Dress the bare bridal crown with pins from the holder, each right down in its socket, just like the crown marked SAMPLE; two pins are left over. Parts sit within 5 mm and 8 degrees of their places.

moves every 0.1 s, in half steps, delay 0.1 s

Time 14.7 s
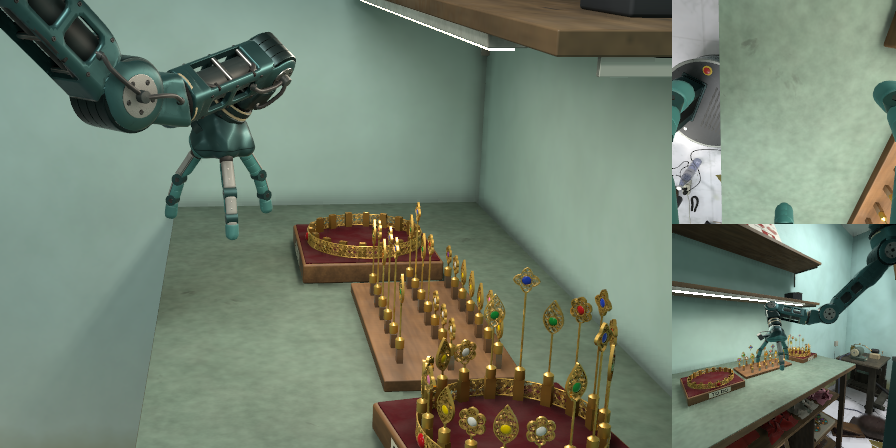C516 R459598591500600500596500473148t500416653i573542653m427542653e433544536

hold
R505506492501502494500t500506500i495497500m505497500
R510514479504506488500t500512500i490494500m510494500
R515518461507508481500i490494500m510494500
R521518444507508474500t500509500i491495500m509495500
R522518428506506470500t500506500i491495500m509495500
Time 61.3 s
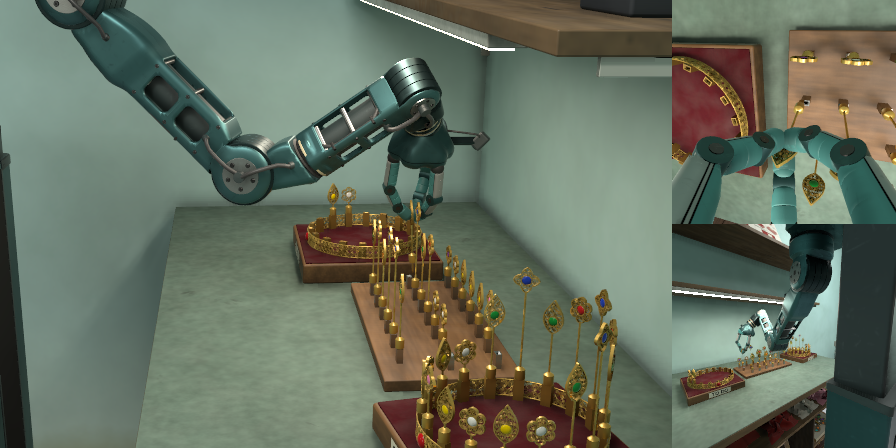C516 R532597603495597525461521410000t500493651i506503652m491505653e471576582

R513468549503476508500
R513472568505472508500
R510476582504468507500
R507478591505468504500
R504482598503470501500
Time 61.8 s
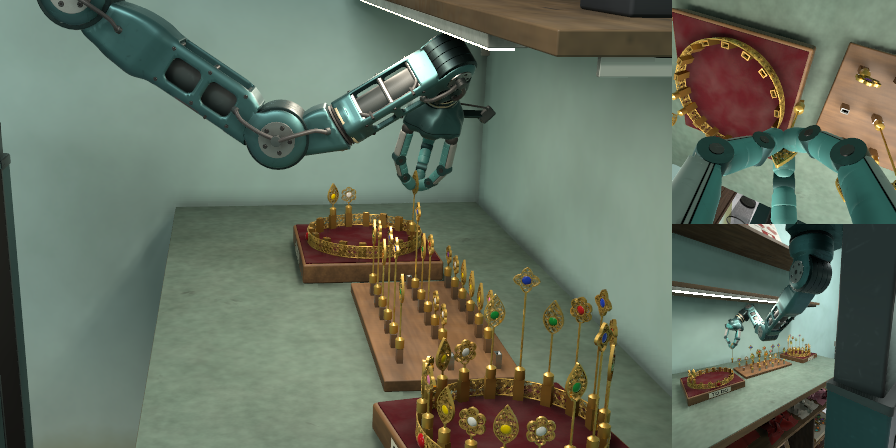C516 R535589621482595525485523404000t500493651i506503652m491505653e482564591

R500488603502470499500
R497492605501470497500
R496498603499472496500
R494504597499474496500
R493508588499478496500
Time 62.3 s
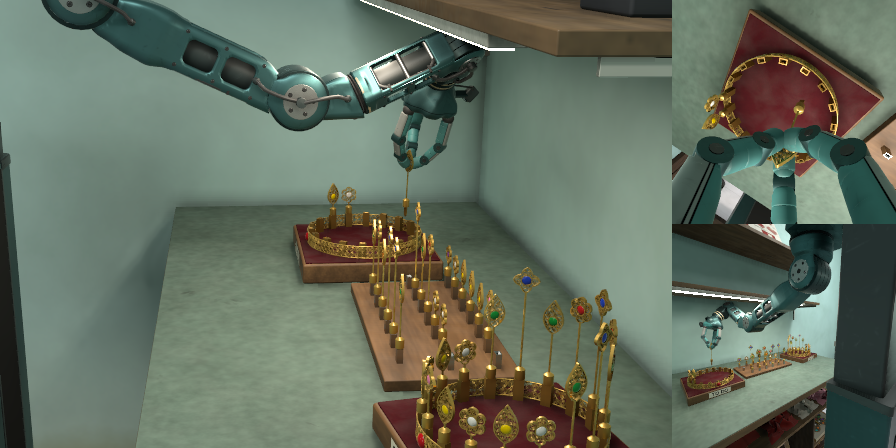C516 R534588646478595520509522403000t500493651i506503652m491505653e486556604

R493508581499480496500
R493508567499484496500
R493508552498488497500
R497506528
hold
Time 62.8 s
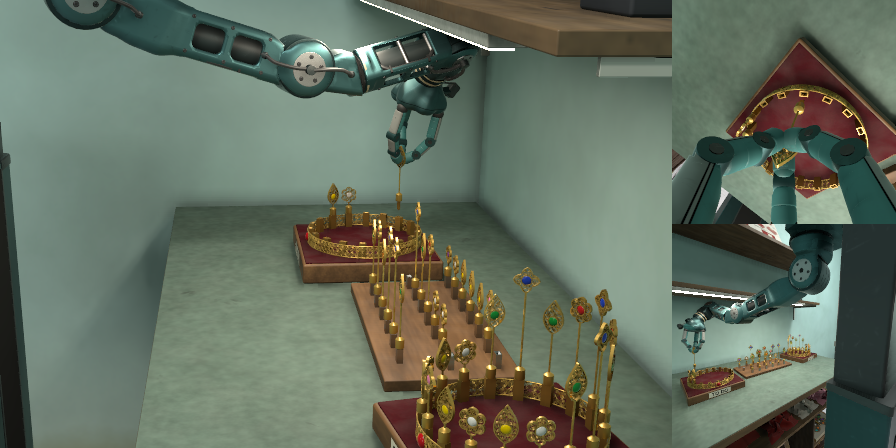C516 R532590664478596515525520405000t500493651i506503652m491505653e487546617

R500500500502500499500
hold
hold
hold
R502504499498500501500
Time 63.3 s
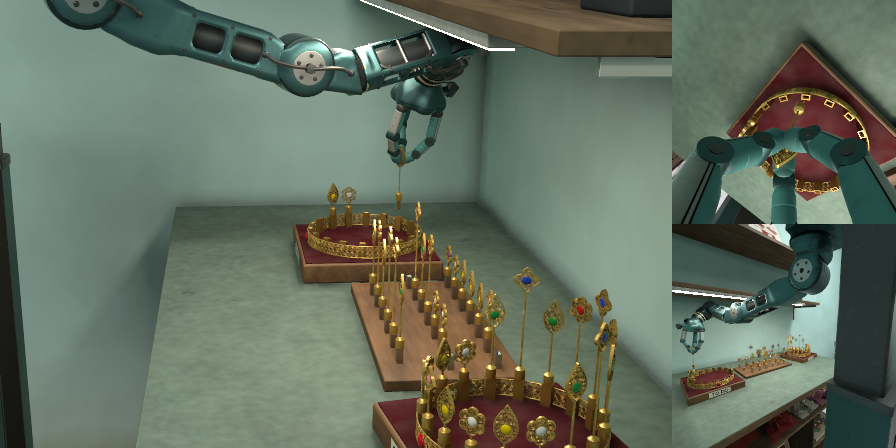C516 R532590665478596515525521405000t500493651i506503652m491505653e487545618

R503508498496502501500
R503510498
R500512500
R500510500
R500510500
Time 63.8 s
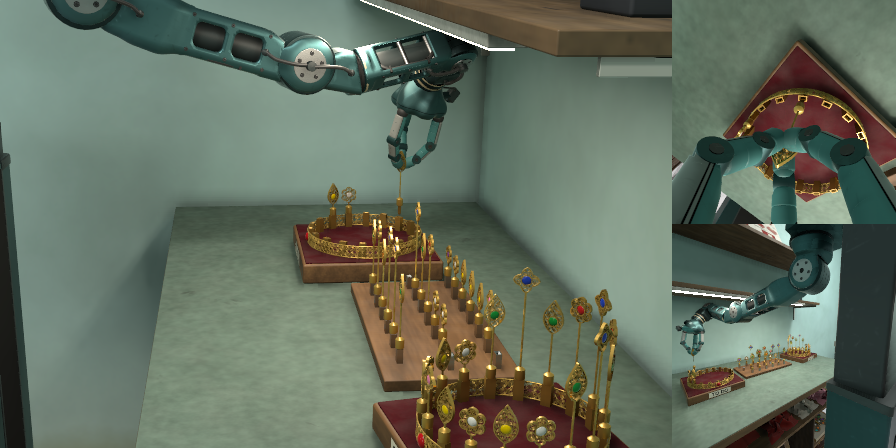C516 R532593664478597514524519405000t500493651i506503652m491505653e487544618

R500512500
R500512500
R500512500
R500510500
R500510500
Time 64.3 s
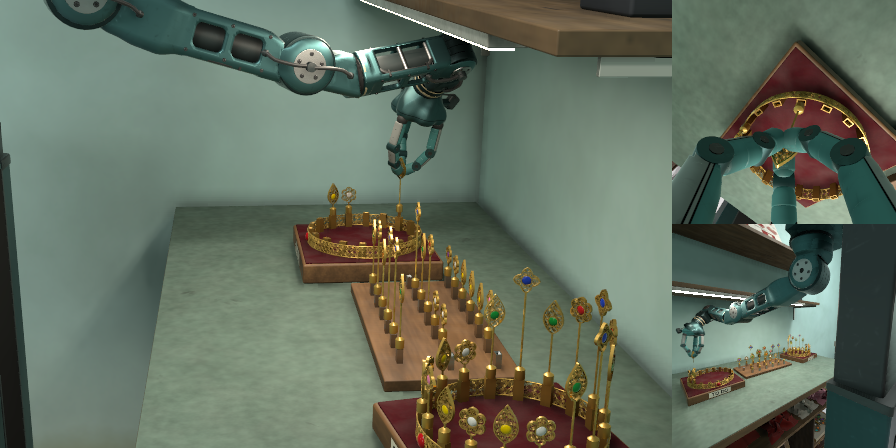C516 R533596665478597514524519405000t500493651i506503652m491505653e487545618

R500512500
R500512500
R500508500
hold
hold
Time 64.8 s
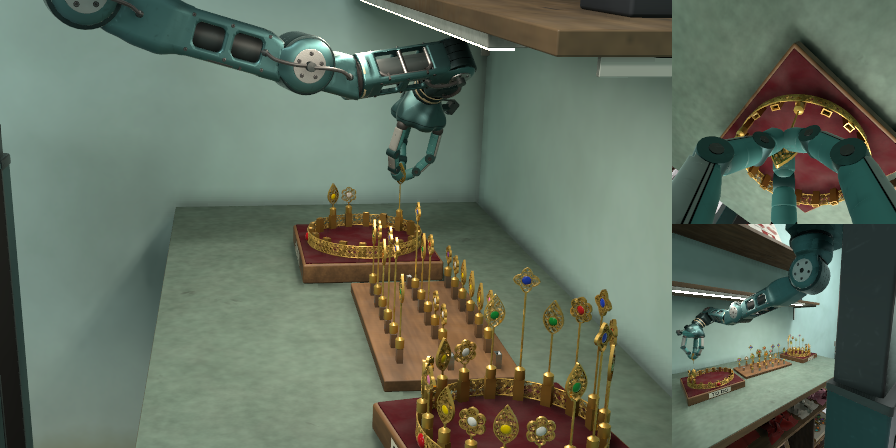C516 R532598665478597514524519405000t500493651i506503652m491505653e487544618

Ri485491490m518489488
Rt500505496i491495493m512493492
Rt500495499i503501498m501500497
Rt500489501i509505501m494504499
Rt500489502i511506502m493504500
Rt500490502i511506502m493504500
Rt500497501i505503501m496502501
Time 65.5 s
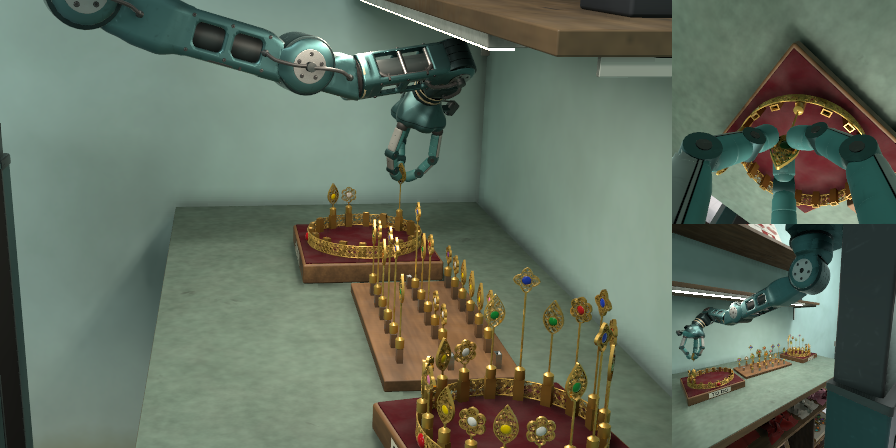C516 R533599665478597514524519405017t500483652i514508652m485508652e487545618

Ri501501500m499500500
R500494500
R500478500i499499500
R500460500
R500450500503498501500
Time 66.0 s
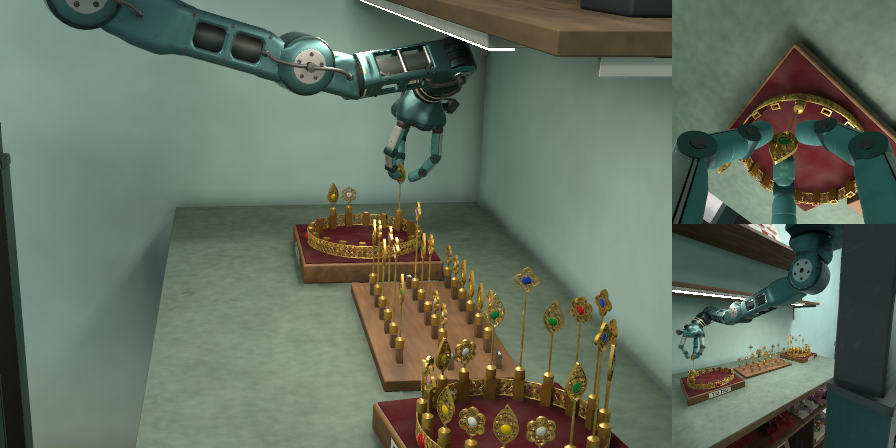C516 R533597665478597514524519405022t500481653i517510653m483510652e487545618

R498448494507500500500
R496456469513506501500
R489470440518510505500
R484482410520516506500
R480490393522520507500
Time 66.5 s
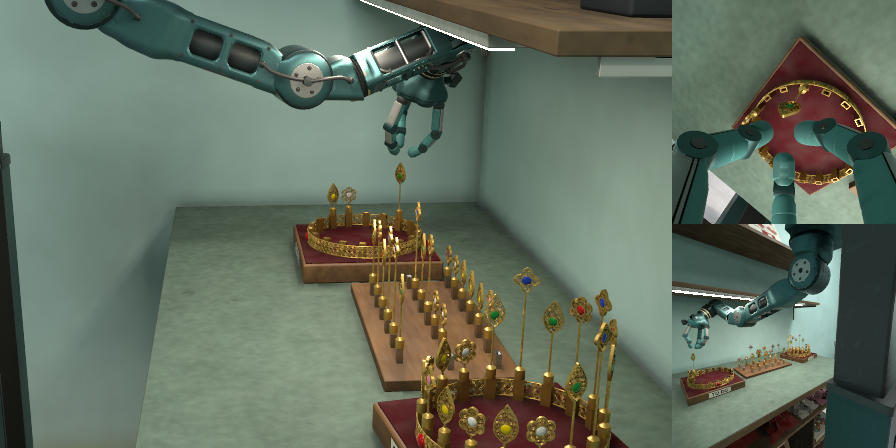C516 R532585659478595523521527406021t500481653i516509653m483510652e486551612

R479496384522524507500
R479500384520528509500
R479502387515530509500
R480502389513530508500
R479502387513530508500
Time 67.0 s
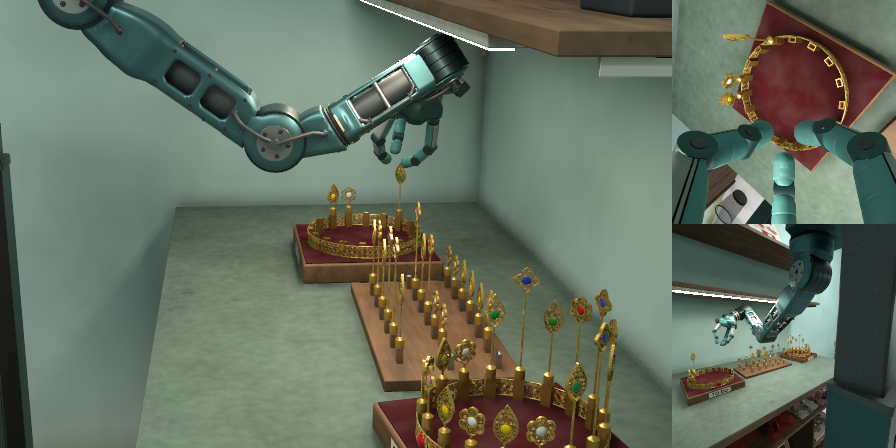C516 R526583629481587545497545411021t500481653i516509653m483510652e478570590

R479502387511530510500
R480504389508530509500
R480504389507528507500
R480506389507524507500
R482508395504520507500
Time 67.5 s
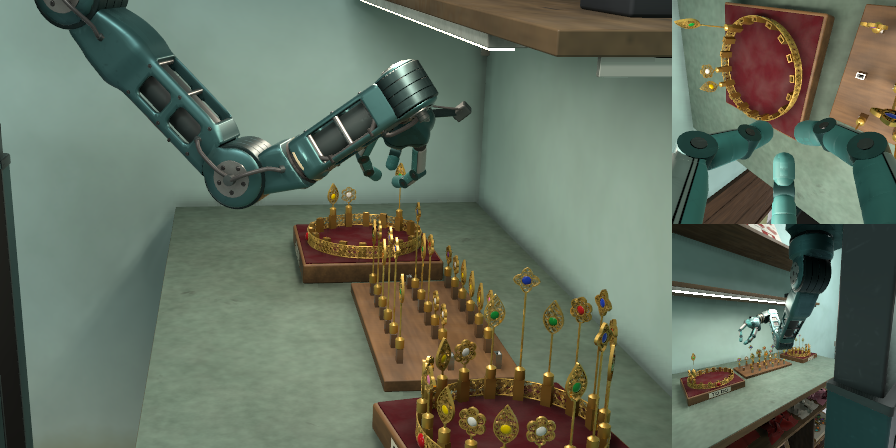C516 R521584599490581558469552421021t500481653i516509653m483510652e467578571

R486510416503516505500
R492508443503512505500
R496504472
R500500493498502501500
hold
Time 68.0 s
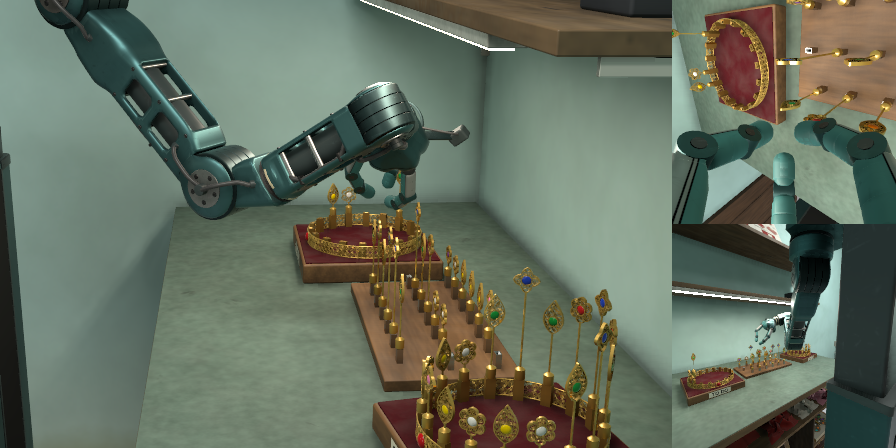C516 R518585580494578562456554428021t500481653i516509653m483510652e462578561

hold
R499520503
R499540503
R499550503
R501546502t500504500i497498500m502499500
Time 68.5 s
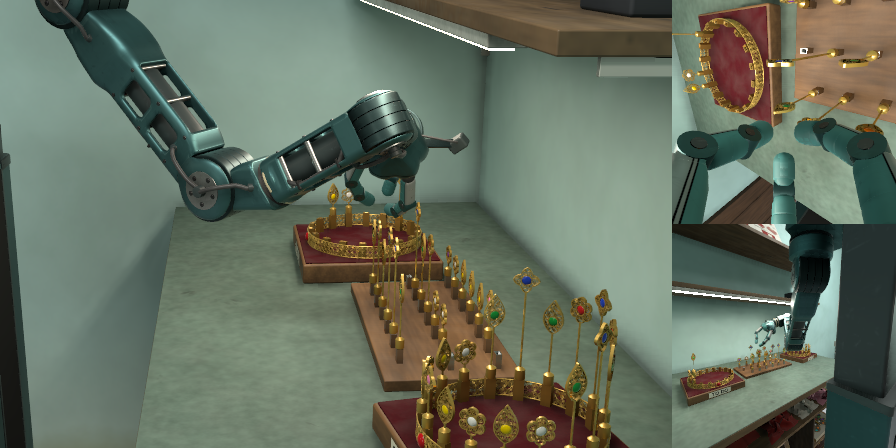C516 R518590580494579561456553428021t500481653i516509653m483510652e461580562

R500542500t500506500i495497500m504498500
R500534500t500506500
R500518500t500506500i495497500m504498500
Rt500506500i495497500m504498500
Rt500506500i495497500m504498500
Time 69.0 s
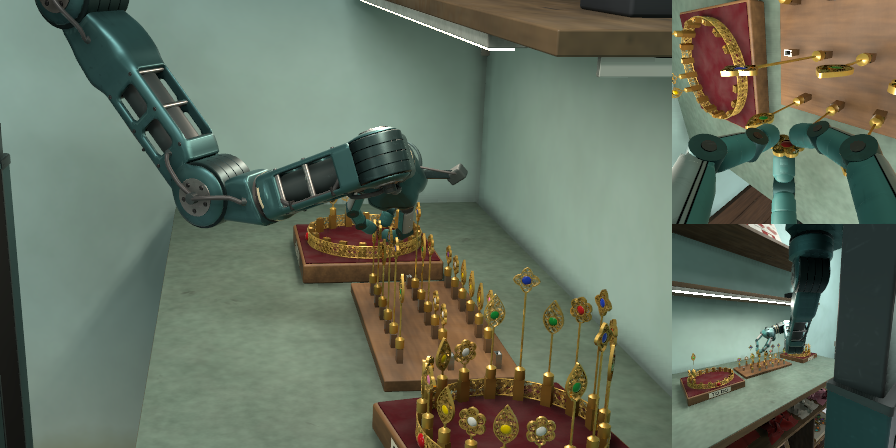C516 R518599580494579561456553428011t500487653i512507653m487508652e459582564

Rt500506500i495497500m504497500
Rt500502499m501499499
Rt500506496i493496495m507496495
Rt500510493i487493490m513492491
R500498500t500514492i484491488m517490489
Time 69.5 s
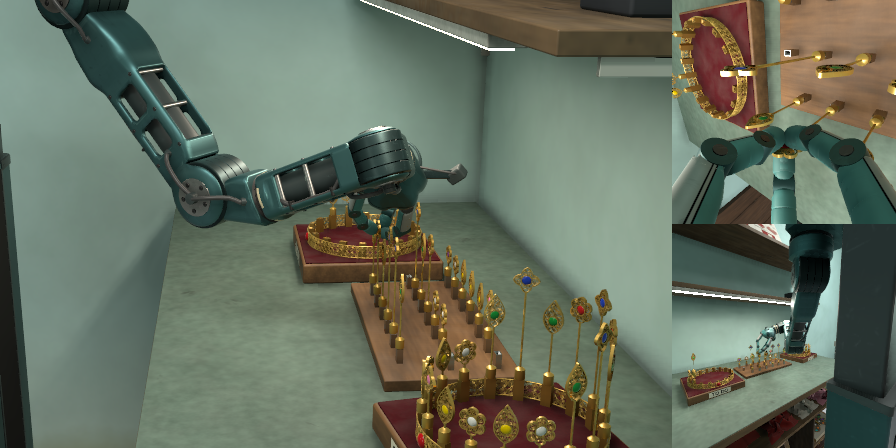C516 R518599580494579561456553428003t500492653i507504653m489506653e459582564

R500482500
R501464502t500512493m516491491
R508456512496498498500
R512454526492494498500
R520458545491492497500
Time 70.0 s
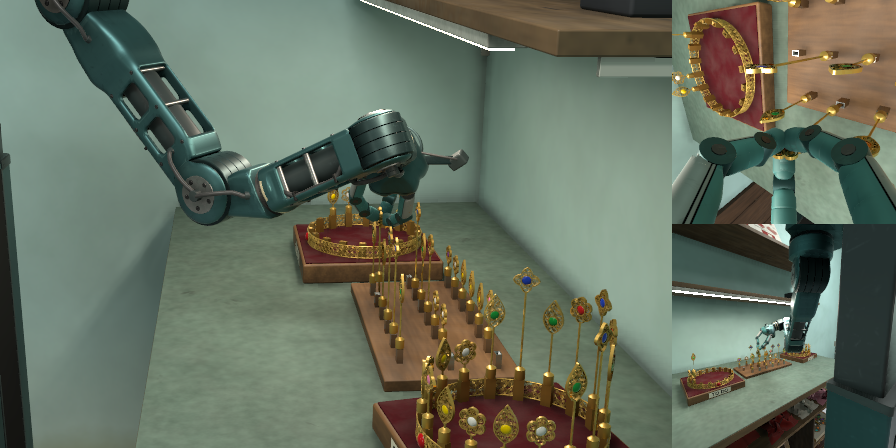C516 R519592582495580560457552426000t500494652i506504652m490506652e462580564

R527462559492490495500
R529468574495488496500
R531472587498486497500
R529478596499484498500
R528484601500484500500
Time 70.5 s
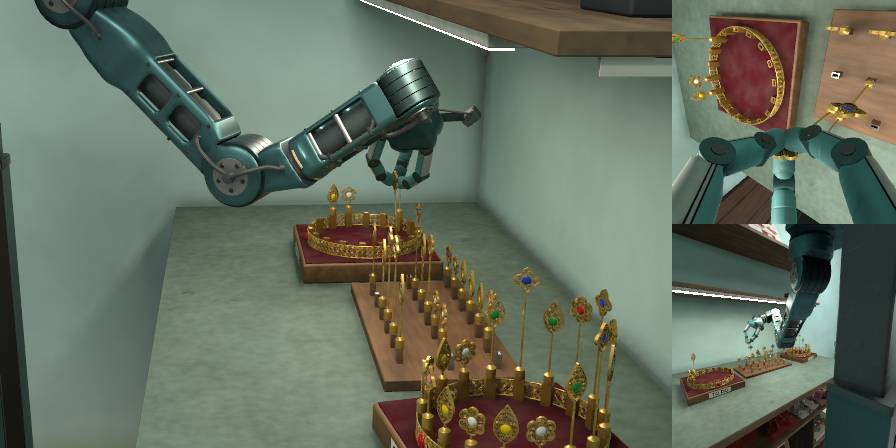C516 R526583601490583554468549419000t500494652i506504652m490506652e472574574

R527490607501486502500
R526496610502486503500
R523500609503486505500
R521504606503486505500
R520506599505488504500
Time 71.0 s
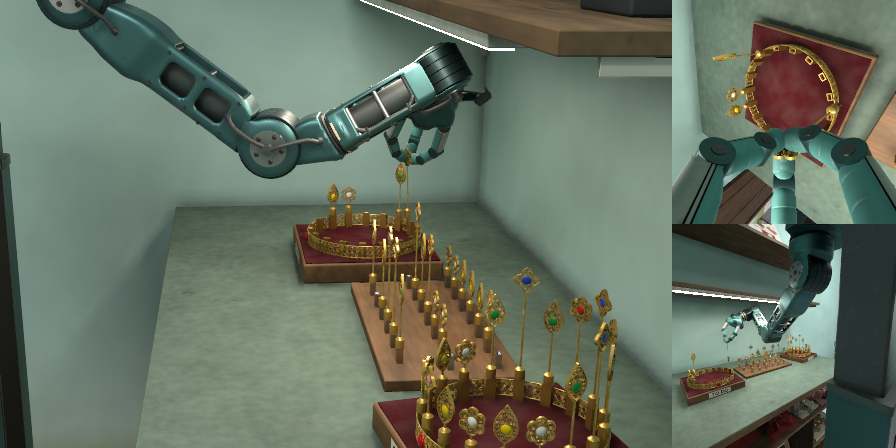C516 R532581627481583553477549416000t500494652i506504652m490506652e479569586

R518508593505490504500
R516512583503490505500
R514512572503492505500
R511512557504494502500
R507510543503496501500
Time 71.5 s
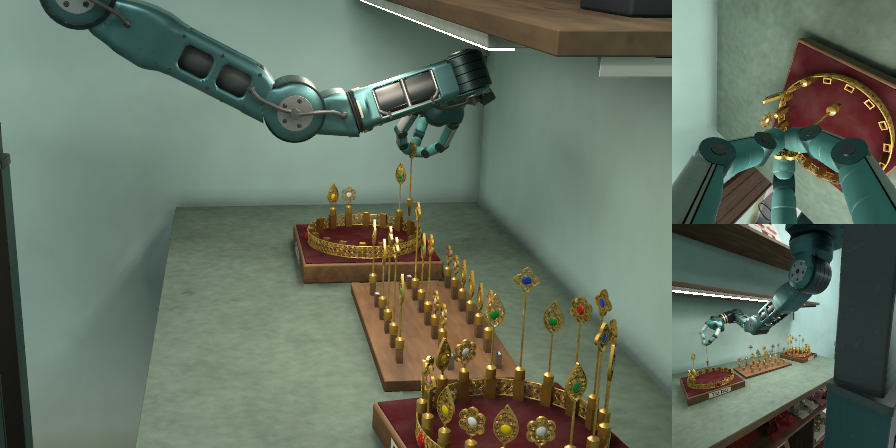C516 R537584653470579553484551415000t500494652i506504652m490506652e486556600

R504506524
R503502508500500500500
hold
hold
hold
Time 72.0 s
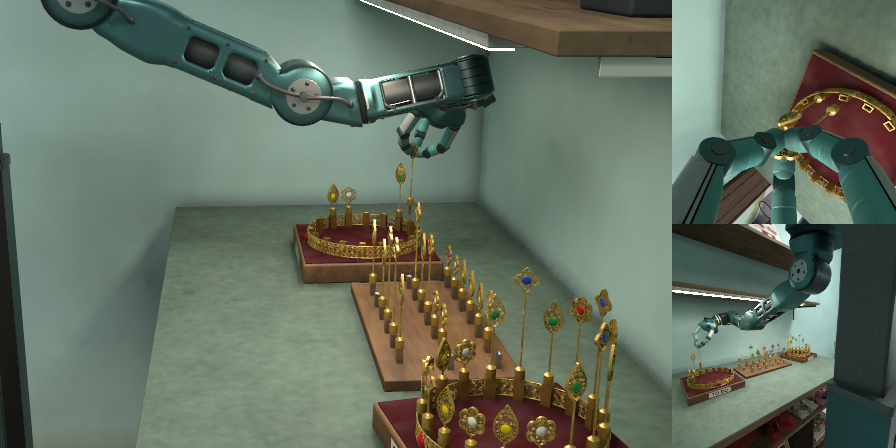C516 R537585657469579554485551416000t500494652i506504652m490506652e487553602

R500502500502500499500
R503504501503500498500
R503508501
R503510501
R500512500
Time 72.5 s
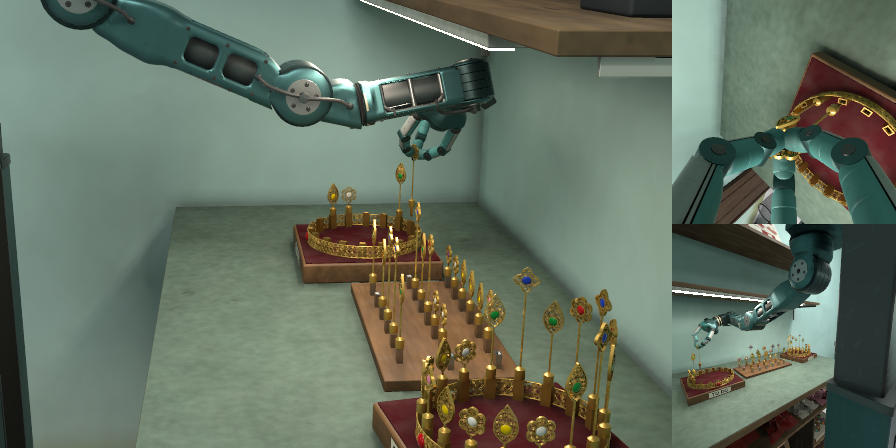C516 R538587657470578555485553416000t500494652i506504652m490506652e487554602

R500510500
R500512500
R500512500
R500512500
R500512500
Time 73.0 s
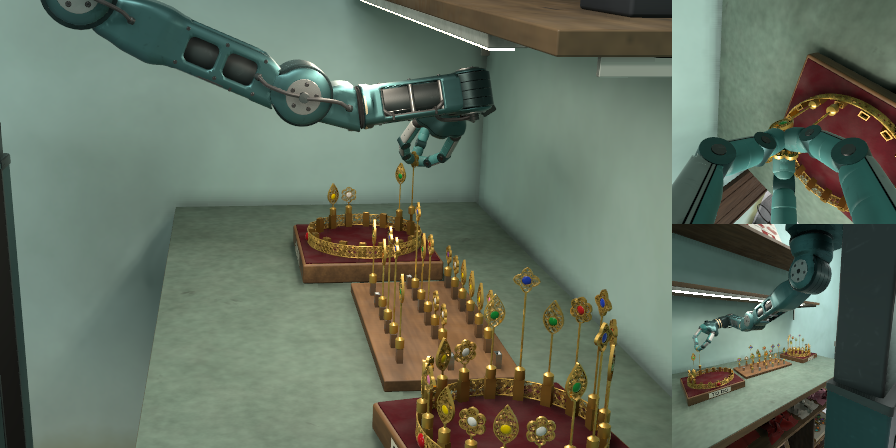C516 R538590657470578555485553416000t500494652i506504652m490506652e487554602

R500510500
R500510500
R500510500
R500508500
R500504500
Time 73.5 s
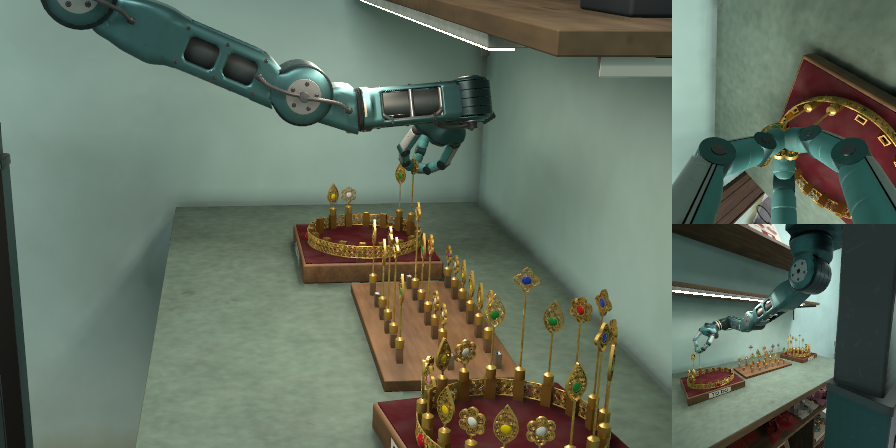C516 R538593657470578555485553416000t500494652i506504652m490506652e487554602

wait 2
Rt500507497i491495495m509495495
Rt500501500i499499500m501499500
Rt500499500i501500500m499500500
Rt500499500i501501500m499501500
Rt500498499i502501499m499501499
Rt500497499i502501499m498501499
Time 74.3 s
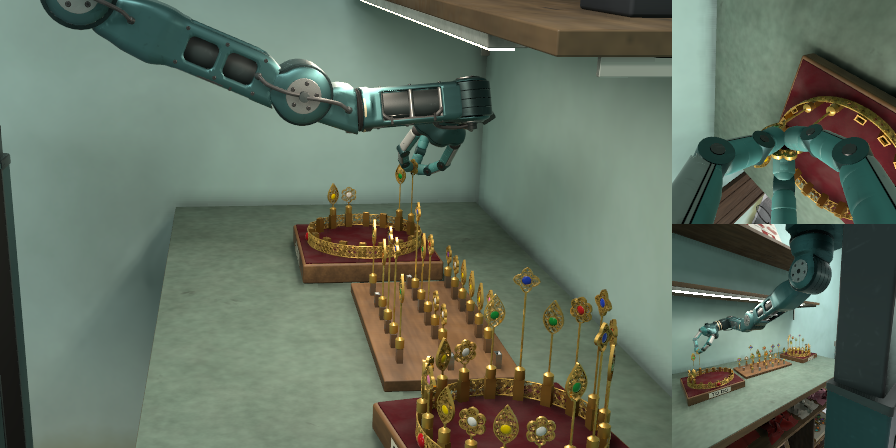C516 R538593657470578555485553416004t500492652i508505652m488507653e487553602

Rt500491500i507504500m493504500
Rt500491500m493504500
Rt500493501i506503501m496503501
Rm500500501
R500490500m502499500
